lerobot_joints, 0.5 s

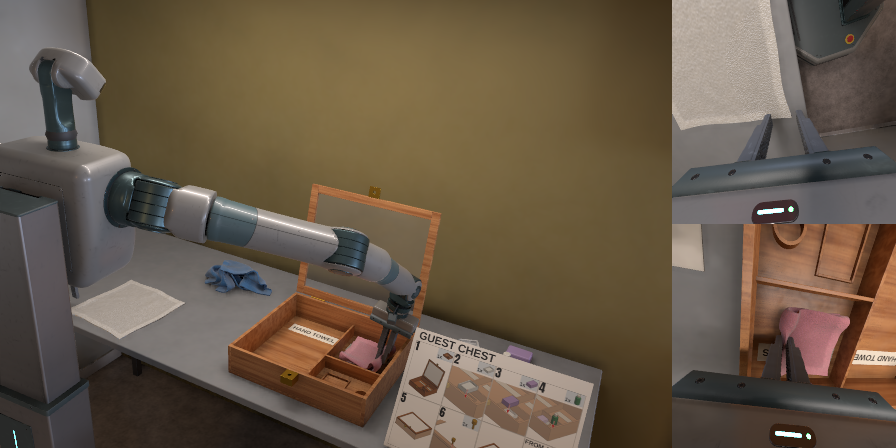R joints 65 66 -103 58 -66 56 -14, 519 -659 39, 1 18 -98, 7 98 18, 8. L joints 68 69 -123 134 38 -60 -16, 315 350 54, 6 -1 -100, -99 15 -6, 44. Torso joints 844. Base. Camera -888 -1053 1064, 86 35 -39, 40 -92 6
{"right_j1.pos": 64.6, "right_j2.pos": 66.3, "right_j3.pos": -102.7, "right_j4.pos": 57.7, "right_j5.pos": -66.0, "right_j6.pos": 56.2, "right_j7.pos": -14.1, "right_grip.pos": 6, "left_j1.pos": 68.0, "left_j2.pos": 69.1, "left_j3.pos": -123.4, "left_j4.pos": 134.2, "left_j5.pos": 37.5, "left_j6.pos": -59.9, "left_j7.pos": -16.1, "left_grip.pos": 35, "t1.pos": 844.4, "forward.pos": 0.0, "left.pos": 0.0, "turn_left.pos": 0.0}

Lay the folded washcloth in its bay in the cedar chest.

{"right_j1.pos": 64.5, "right_j2.pos": 66.3, "right_j3.pos": -102.7, "right_j4.pos": 57.4, "right_j5.pos": -65.9, "right_j6.pos": 56.3, "right_j7.pos": -14.3, "right_grip.pos": 24, "left_j1.pos": 68.0, "left_j2.pos": 69.1, "left_j3.pos": -123.4, "left_j4.pos": 134.2, "left_j5.pos": 37.5, "left_j6.pos": -59.9, "left_j7.pos": -16.1, "left_grip.pos": 35, "t1.pos": 844.3, "forward.pos": 0.0, "left.pos": -0.1, "turn_left.pos": 0.0}
